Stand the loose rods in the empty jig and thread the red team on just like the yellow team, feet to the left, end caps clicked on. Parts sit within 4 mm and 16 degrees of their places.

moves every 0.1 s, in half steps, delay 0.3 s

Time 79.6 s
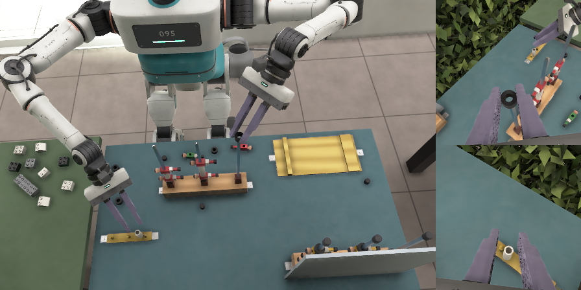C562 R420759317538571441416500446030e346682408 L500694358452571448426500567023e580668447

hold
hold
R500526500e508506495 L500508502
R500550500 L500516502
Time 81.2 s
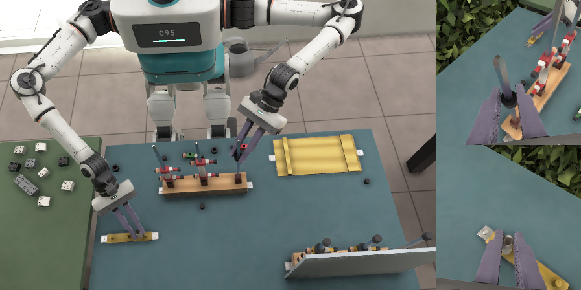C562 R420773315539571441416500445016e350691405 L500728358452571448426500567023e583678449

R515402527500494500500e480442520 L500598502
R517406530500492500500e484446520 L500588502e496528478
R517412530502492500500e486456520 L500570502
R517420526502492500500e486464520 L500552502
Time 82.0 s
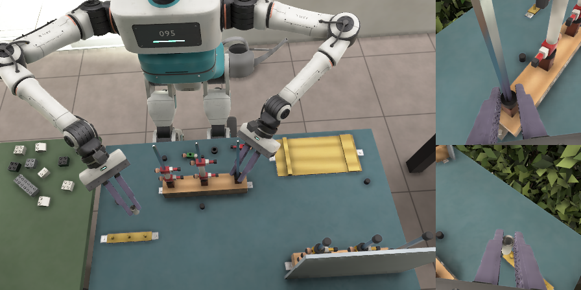C562 R426735325543571444421500439016e343672412 L500760358453571448426500567023e582686443

hold
hold
R506478517500498500500 L500500502500500500514
R512452537500496500500
R518432554500494500500 L500498500
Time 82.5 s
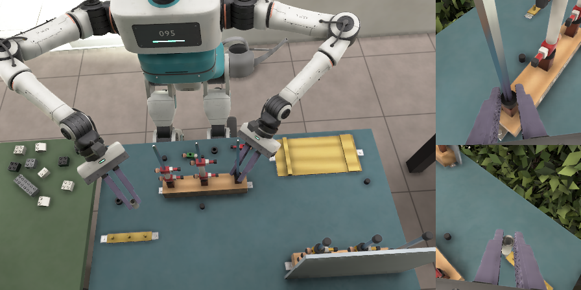C562 R427731327544571445422500438016e342670414 L500760359452570448426500567023e582686444

R521422562502492500500
R521416566502490502500e489462529
R525414566500488500500e493462527 L502498504
R529416563500488500500e496466523 L516494520500502500500
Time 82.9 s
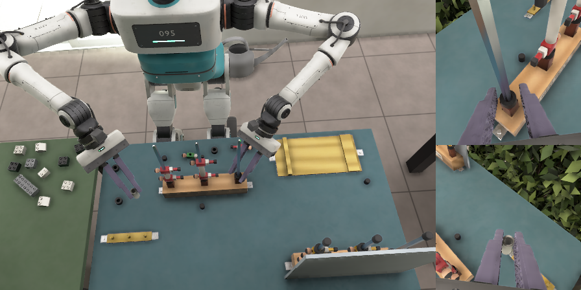C562 R429721334546571446423500436016e340666417 L500760359452571448426500567037e582686444

R532418559502490500500e506466515 L530490539502504498500
R542424550502492500500 L530496551505514493500
R544434537500492500500 L520504552509528491493
R540462518 L509510549511534491500
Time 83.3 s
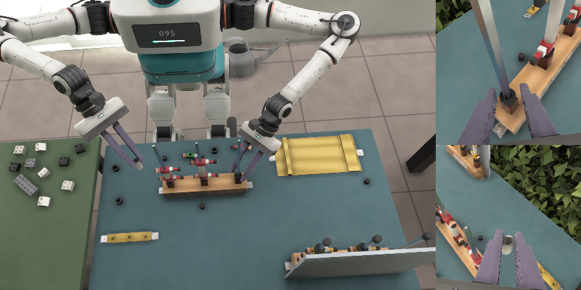C562 R434702348549571450429500430016e338658423 L501759360452571448426500568037e583686447

R535486504 L505510544509534489500
R520498498 L502512540507534487500
L502512540507534487500
L500512538507534487500
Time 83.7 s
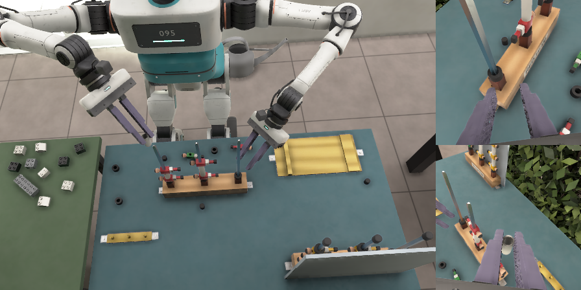C562 R444689356552571453433500426016e343651423 L506759372448576461439500579037e585687455

R500500500500498500500 L500514536507532487500
R500500500 L500514536506532485500
L500514538504532485500
L500514538502534486500
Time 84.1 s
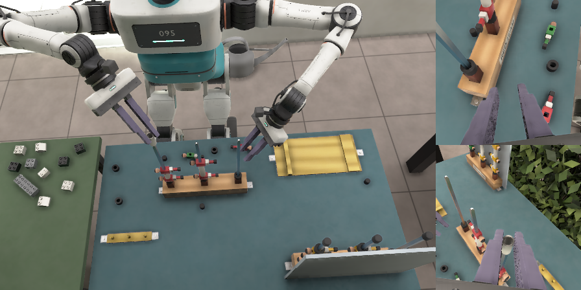C562 R446689356552571453433500426016e345651422 L507762381448582478461500592030e585687454

L500514540502532486500
L500516538500530486500e494490485
L500518536501526488500
L501520528501518492500
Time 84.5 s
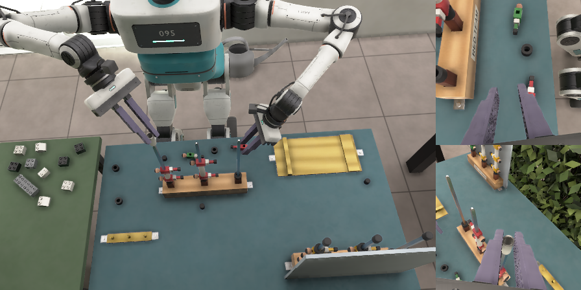C562 R446689356552571453433500426016e345651422 L507765389454588493486500599030e584686450

L500522518501512494500
L499514508
L500504502500502500500
hold
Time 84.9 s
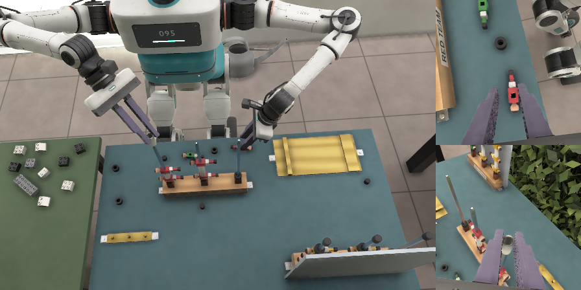C562 R446689356552571453433500426016e345651422 L507769397461592502505500600030e583685448

L500500500
R500502500 L500504500
R498510500 L502526498
R496518500500502498500 L502546498
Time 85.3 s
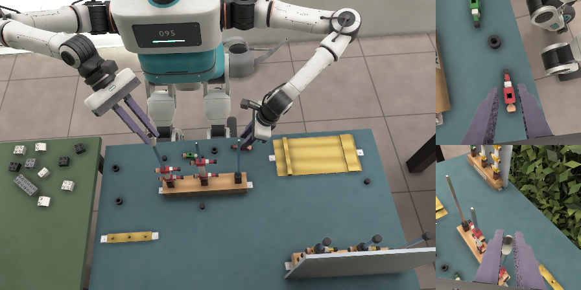C562 R446688356552571453433500426016e345651422 L507770398462593503508500600030e583685447

R498522500 L502550498
R500526500 L500540500500500498470e497518488
R500538500e498506498 L500524500e500514496
R500552502 L500510498e502504500
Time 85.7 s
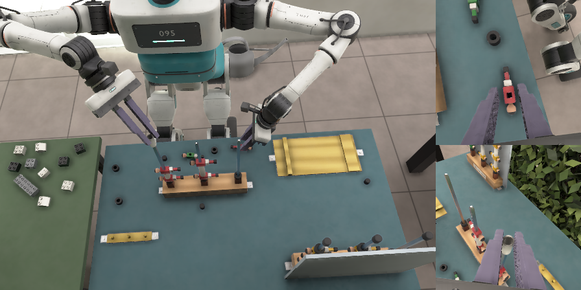C562 R446690356552571453433500426016e344652422 L507776397462593503508500600030e582686445

R500566502 Le500498502
R500582500
R500586500
R502584502 L500498500
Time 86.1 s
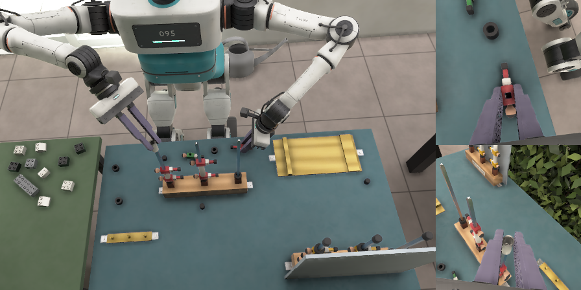C562 R446699356553571452433500426016e343653422 L507782397463593503508500600017e582689443

R502574502 L500482500500496500500
R500562500e503518488 L500466498500488500500
R498546500 L502470496500478500500
R500534502500500500513 L501484494500468500500
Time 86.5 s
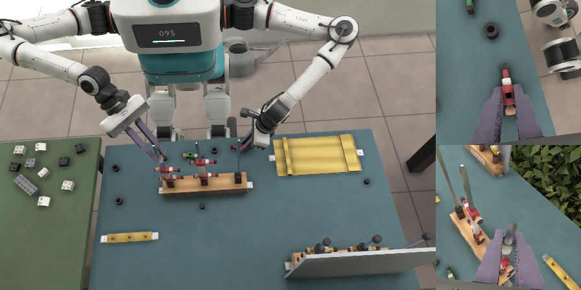C562 R446717356553571452433500426016e342659418 L507782397463593503508500600017e582689443

R500520500 L499492494500462502500
R500508500 L499494494500462500500
R500502500 L501494492500462500500
L501494492498462500500
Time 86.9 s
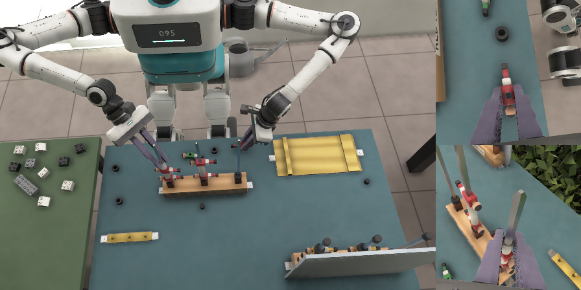C562 R446728356552571452433500426016e343663416 L508776396463593497491500600017e583688448

L501496492500464500500
R496498502 L499498492500464500500
R480494516 L499498492500462500500
R461494530 L499498494500462500500
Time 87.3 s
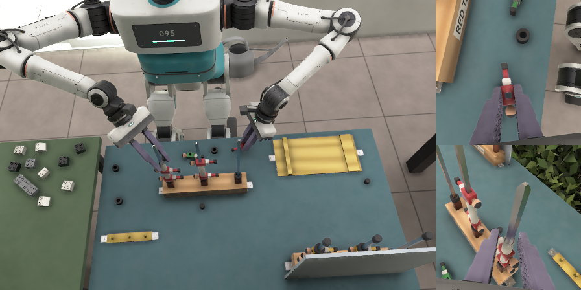C562 R446730356553571452433500426029e343664416 L508775395465593486463500593017e585689452

R442510538502496502500 L499498494500462500500
R426532538502492504507e438522557 L501498492500462500500e497494490
R421548533502490504500 L501498494500462500500e494492485
R425556528504488504500 L501498494500462500500
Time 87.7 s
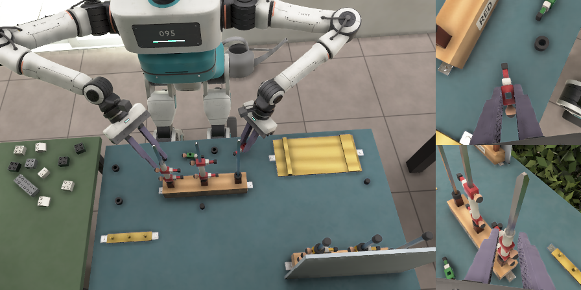C562 R442729360553570452433500426029e338665420 L508774393471593477438500579017e585689452

R426564526505488506500 L501500492500462500500
R428566524505488506500 L501500492500462500500
R426566524505486506500e464552554 L499500494500462500500
R426564522503486506500 L499500494500462500500
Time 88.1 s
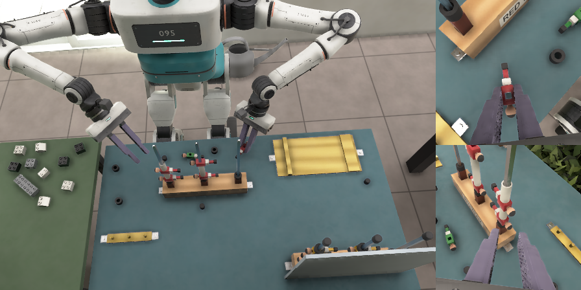C562 R427736367554572457437500422029e325672433 L508774392478593470420500561017e584688449

R426564522503488508500 L501500494500462500500
R428564522503488508500 L501500494500462500500
R436558519503490506500 L501500492500462500500
R445552516502492504500 L501500492500462500500e480498460
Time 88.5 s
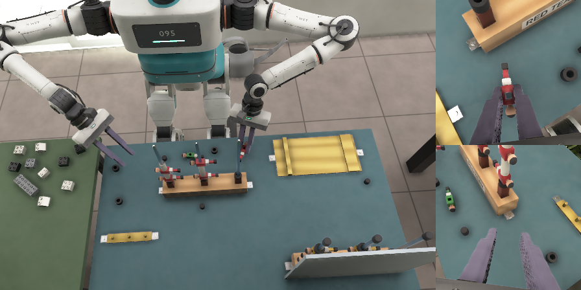C562 R409752373555576465446501416036e317683445 L508774390488593464405500532017e581689443

R463544512500494502500 L501500492500462500500e477498458
R479534506500496502500 L501500494500462500500e480500462
R490518503 L501500494500462500500
L503502492500462500500
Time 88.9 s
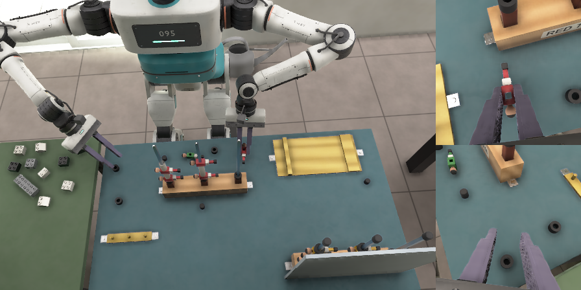C562 R395765378555578471452501412036e314688454 L508774388499593462400500503017e577689435

R500500500 L503502492500462500500
L501502494500462500500
L501502492500462500500e474500467
L503502492500464500500e475496471
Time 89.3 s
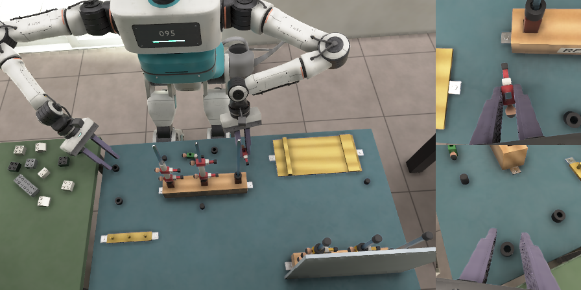C562 R392770379555579472454500411036e314689454 L508774387510593464403500474017e572690426

L503502492500466500500
L503504494500470500500
L505506493500478500500
L505508493500486500500
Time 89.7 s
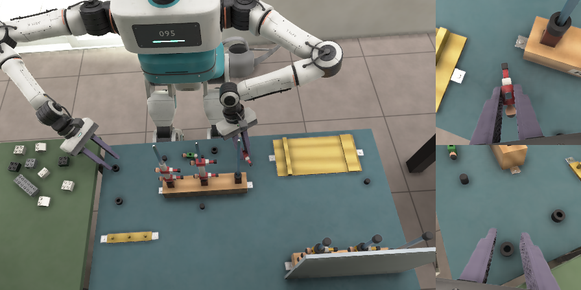C562 R392770379555579472454500411036e314689454 L509774385520593468415500447017e566690420

L504506496500492500500
hold
hold
L500510500
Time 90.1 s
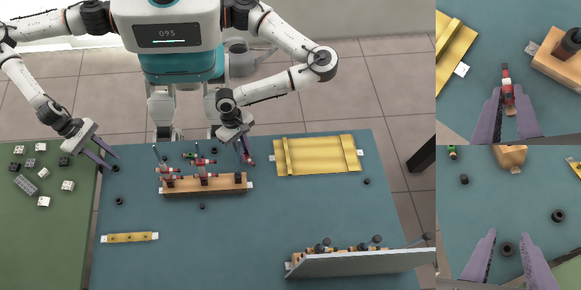C562 R392770379555579472454500411036e314689454 L510776383525593472426500433017e563692417

L500522500500500502500
L500526500
L500522500500502500513
L500514500
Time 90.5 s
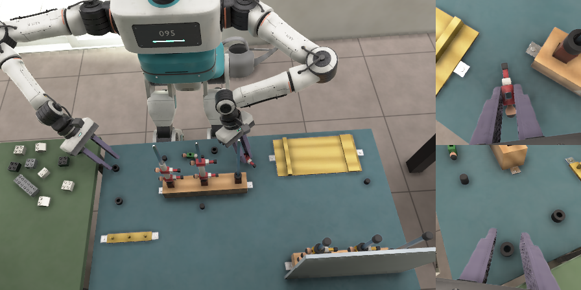C562 R392770379555579472454500411036e314689454 L510777383526593473427500432017e563692416

L500506500500500500500
L500502500
hold
hold
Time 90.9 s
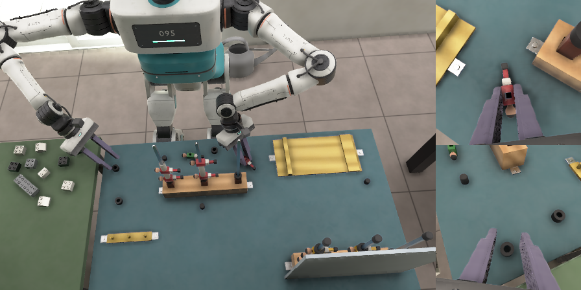C562 R392770379555579472454500411036e314689454 L510781383525593472426500433017e563695416

L500496500
L500478500498504500500
L502460498498508498500
L502464496496518496500
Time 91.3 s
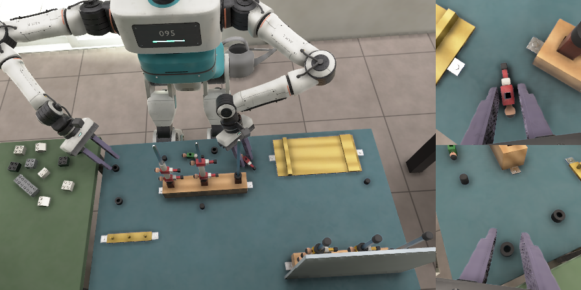C562 R392770379555579472454500411036e314689454 L510782383525593473426500432030e563695416

L504480496493530495500
L503488494493536495500e520486520
L503490492493536495540e522486522
L503492492492536497540e523492530
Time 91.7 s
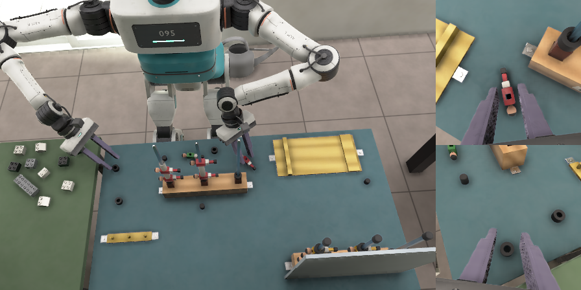C562 R392770379555579472454500411036e314689454 L510775383523592467420499441030e565692418

L505494491492536497540
L505496491492534497540
L505498489490534499540
L505498489490536499500
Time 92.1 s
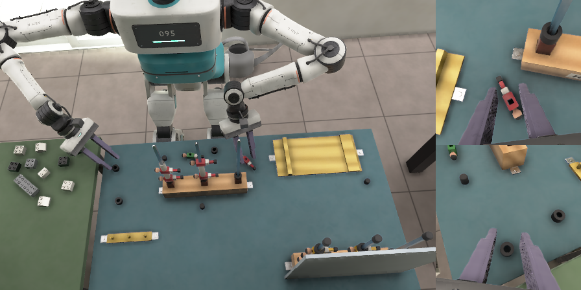C562 R392770379555579472454500411036e314689454 L511773381516589457406500465045e570690423

L505496491492536499500
L503494492490536499500
L504496496490534501500
L504494500492534501500
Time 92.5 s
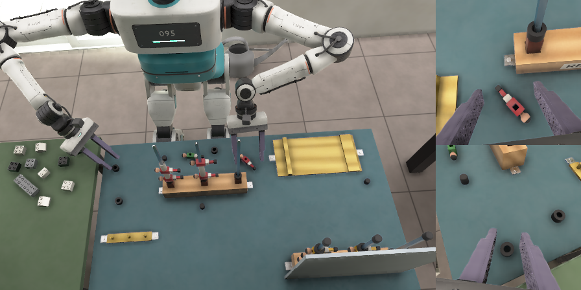C562 R392770379555579472454500411036e314689454 L512772379506586449401500488078e577690433

L502492502492536501500
L501492506490536503500
L499492508490536503500
L497494508492536503500
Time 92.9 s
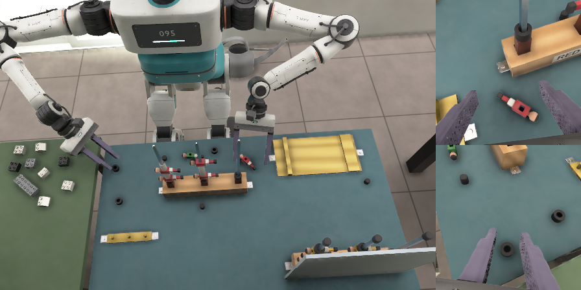C562 R392770379555579472454500411036e314689454 L513771378489581443402500519095e583691447

L497496508492536503500
L493496507492536505500
L491496507492536505500
L488498503492532505500
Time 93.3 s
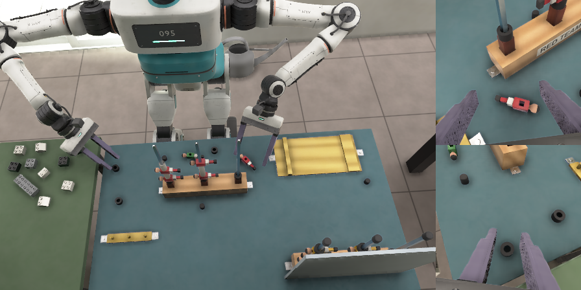C562 R392770379555579472454500411036e314689454 L513769380471577443411499545095e587692461

L488502501492528505500
L490504501494524503500
L492504501496518502500
hold
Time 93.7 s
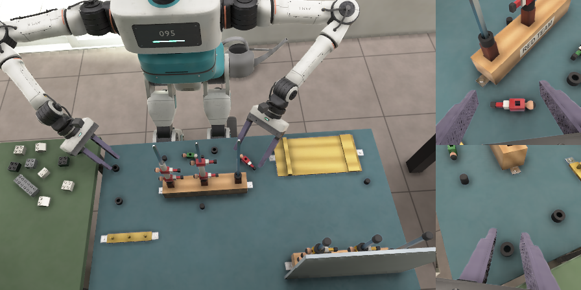C562 R392770379555579472454500411036e314689454 L510769381454572449425499566095e587692468

hold
hold
hold
L502526502500502500500
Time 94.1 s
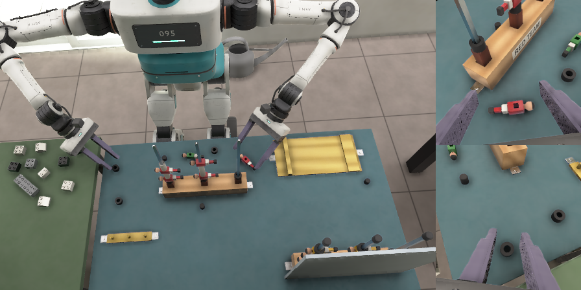C562 R392770379555579472454500411036e314689454 L509769381448570452432500573095e587692468

L502550502500504498500
L500554502
L500542502500500500460
L500524502500500500460
L502510500500500500460
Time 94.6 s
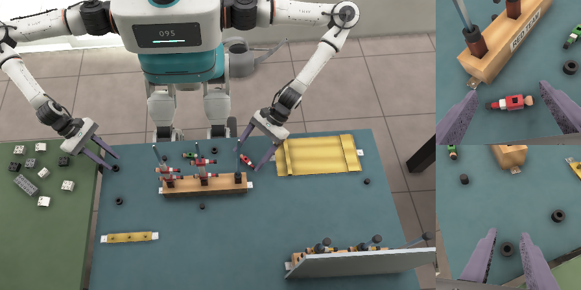C562 R392770379555579472454500411036e314689454 L509776381447571453434500575095e587693465

hold
L500500500502500500460
L500500500500500500490
L498496500500500500490
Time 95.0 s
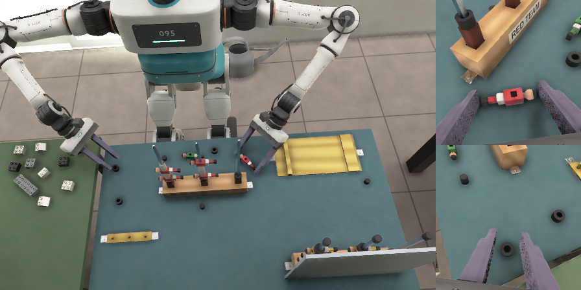C562 R392770379555579472454500411036e314689454 L509781381447571453433500575083e587693461

L496472500500500500490
L488444497
L469426493
L450416487
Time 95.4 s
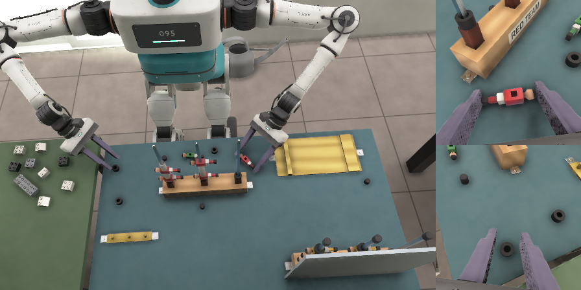C562 R392770379555579472454500411036e314689454 L509780381447571453434500575082e587693461

L440414484
L436416485
L434416485
L434416485
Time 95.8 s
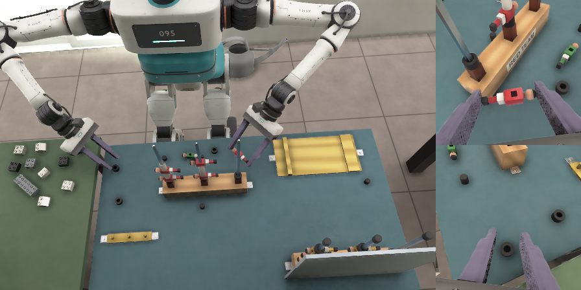C562 R392770379555579472454500411036e314689454 L501763379447571453433500575082e587692463

L434418485500494500500
L434418485500486500500
L436418485500478502500
L438420485500470502500
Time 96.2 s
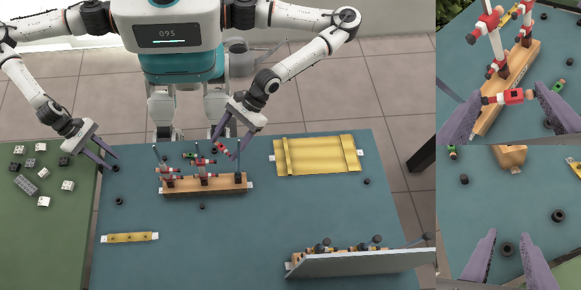C562 R392770379555579472454500411036e314689454 L487744376448571453433500574082e584688452

L440424484500464500500
L442426486500462500500
L444428486498462502500
L446432488498462502500
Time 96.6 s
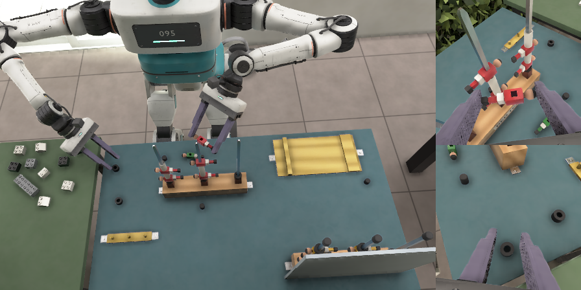C562 R392770379555579472454500411036e314689454 L474729373456571445422500563082e576679433

L448432487500462500500
L446430486500464500500
L444430482500464500500e385430478
L445430478500464500500e387428496
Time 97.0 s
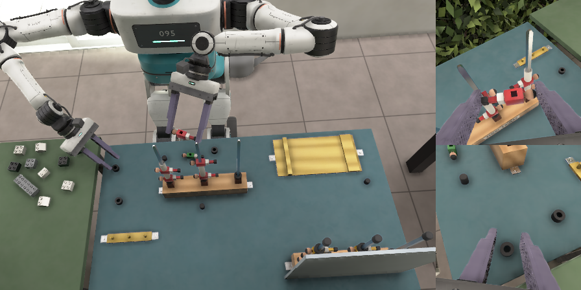C562 R392770379555579472454500411036e314689454 L460711370476571434406500534082e555664415

L458446462500470500500e408448502
L474468448498476500500
L490492447498484502500
L500510460498490500500
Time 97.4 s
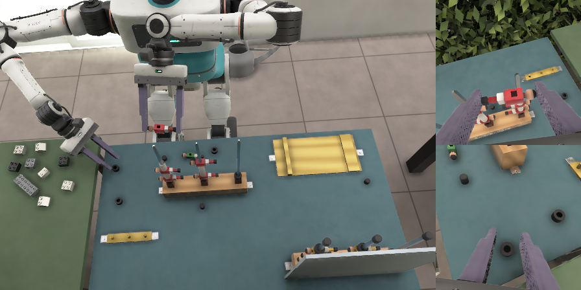C562 R392770379555579472454500411036e314689454 L448695366495571430400500507082e530648410

L502510480498496500500
L501504494
hold
hold
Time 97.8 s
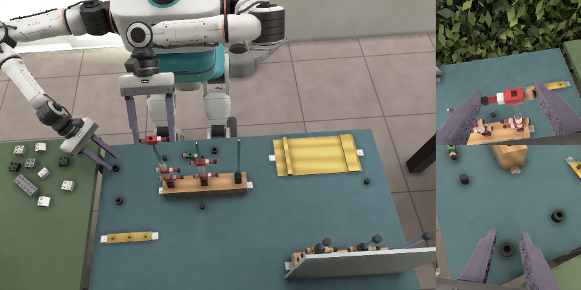C562 R392770379555579472454500411036e314689454 L446694356504571430400500495082e519646409

L500510500
L502520502
L502524502
L500524500
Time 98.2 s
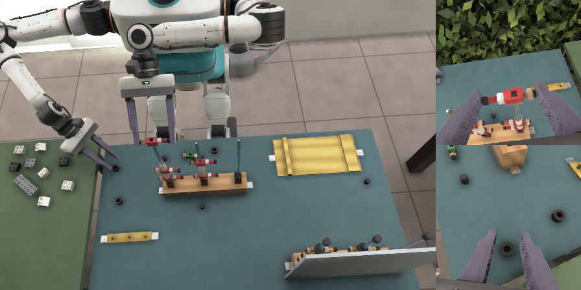C562 R392770379555579472454500411036e314689454 L447694356503571429400500496082e519646409

L498536500
L498550500
L500566500
L498576500
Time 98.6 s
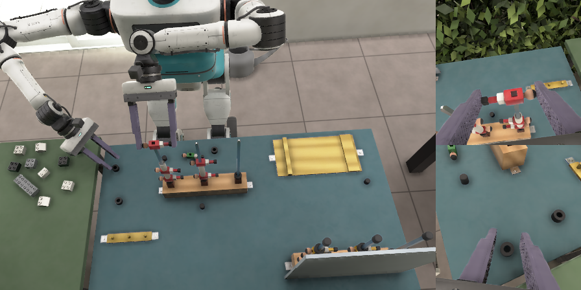C562 R392770379555579472454500411036e314689454 L447700356503571429400500496082e520648408

L498572500
L500562500
L500548500e495516492
L498534500500500500510
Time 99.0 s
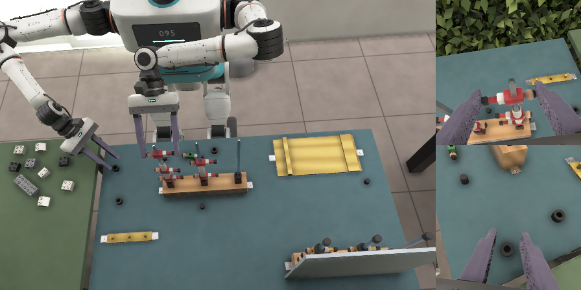C562 R392770379555579472454500411036e314689454 L446713356503571429400500496082e519654404

L498520500
hold
L502502500
hold
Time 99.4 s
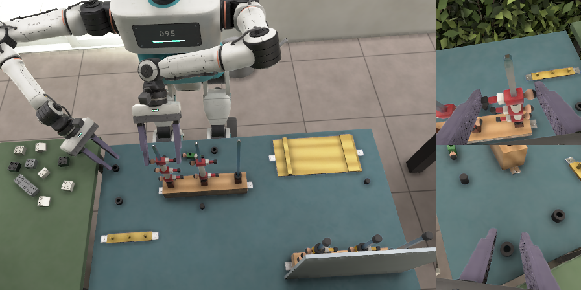C562 R392770379555579472454500411036e314689454 L446724356503570429400500496082e517658402

L500500500
L498498504
L499494524
L501494548502500500500
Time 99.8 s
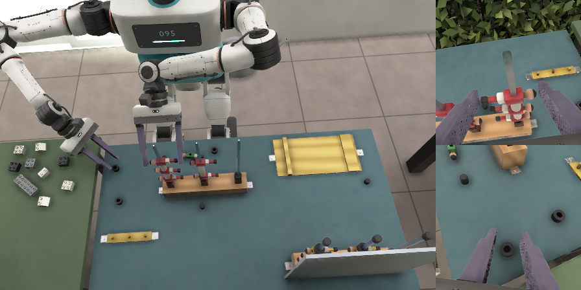C562 R392770379555579472454500411036e314689454 L446725356503571429400500496092e517659402

L509520561504502502500
L517550565504506502503
L524572558506508499500e511522493
L525580550508508499500e511528491
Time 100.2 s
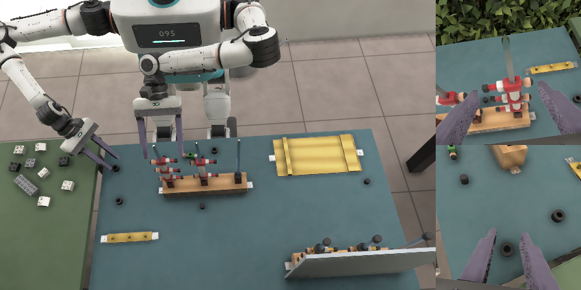C562 R392770379555579472454500411036e314689454 L446725363503571430400500496092e517658402

L525584544508508499500e513538487
L527586541508508499500e513542487
L527586541508508499500e511544489
L526582539508508499500e509546491
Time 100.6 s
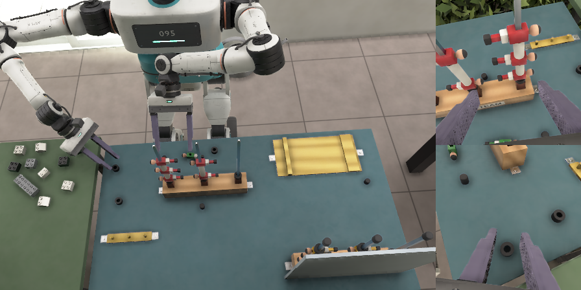C562 R392770379555579472454500411036e314689454 L452741375499574433400500502095e520662401

L524574534506506499500e507544491
L519564528504504502500e503538492
Re500504502 L512550521504504500500e501532494
L507538511e496528496
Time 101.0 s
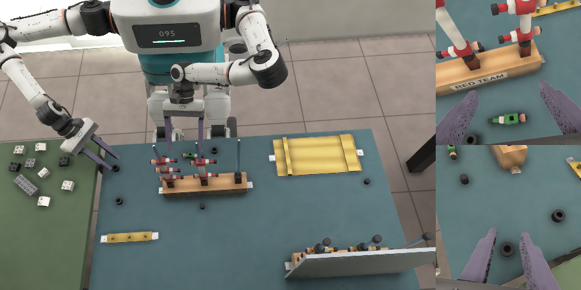C562 R392770379555579472454500411036e314689454 L458759384495578437400500508095e522672398

L502522504
hold
hold
hold
